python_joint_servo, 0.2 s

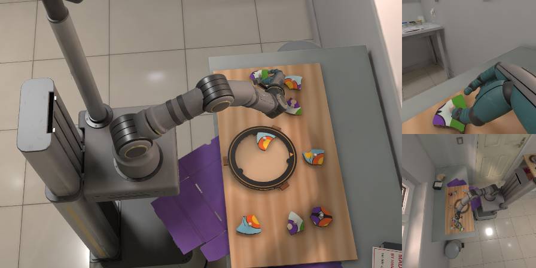R joints -14 64 5 82 -90 -46 105, 495 324 823, -42 63 -65, 83 55 -1, 16, tips 13 19 105, 13 60 106, 6 37 62. Torso joints 567. Base. Camera 247 -712 2503, 0 44 -90, 100 -7 -3
arm.servo_j([-0.252, 1.112, 0.082, 1.428, -1.575, -0.796, 1.825])
arm.gripper.move(0.016)
arm.move_thumb(0.013, 0.019, 0.105)
arm.move_index(0.013, 0.060, 0.106)
arm.move_middle(0.006, 0.037, 0.062)
torso.move(0.567)
base.move(0.000, 0.000, 0.000)

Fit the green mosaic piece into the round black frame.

arm.servo_j([-0.263, 1.128, 0.080, 1.403, -1.585, -0.797, 1.829])
arm.move_middle(0.006, 0.037, 0.061)
